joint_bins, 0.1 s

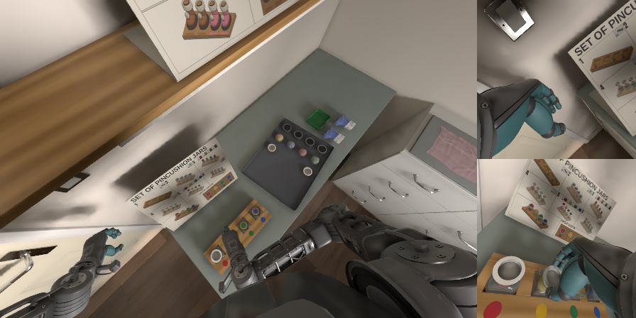R joints 12 20 -99 115 -28 -94 90, 151 42 90, 0 0 -100, 99 11 0, 44, tips 15 16 124, 23 75 126, 6 75 126, -10 41 61. L joints -23 117 -41 138 -12 -45 134, 296 429 209, 0 2 -100, -96 -28 -1, 29, tips 15 -25 124, 24 -69 125, 6 -69 126, -10 -40 66. Torso joints 613. Base. Head -19 69. Camera 213 -18 872, 34 -12 -93, -33 -94 0

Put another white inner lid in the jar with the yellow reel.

128 128 128 128 128 128 128 78 128 128 128 128 128 128 128 128 128 128 128 128 128 128 128 128 128 128 128 78 128 128 128 128 128 128 128 128 128 128 128 128 128 128 128 128 128 128
